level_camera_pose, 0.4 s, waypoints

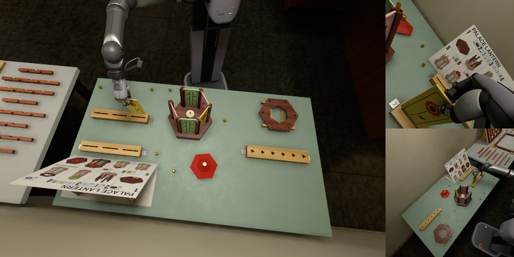R -264 658 378, 1 100 4, -2 4 -100, 0, tips 13 31 104, 19 44 105, 5 43 105, -8 34 50. Base. Camera 865, 1 93 36, 100 -1 0
R434664344501600504498504400000t500500500i500500500m500500500r500500500 B500500500

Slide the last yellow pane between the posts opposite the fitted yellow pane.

R453645348500600501533500405000t501509497i499496498m500495497r500501498
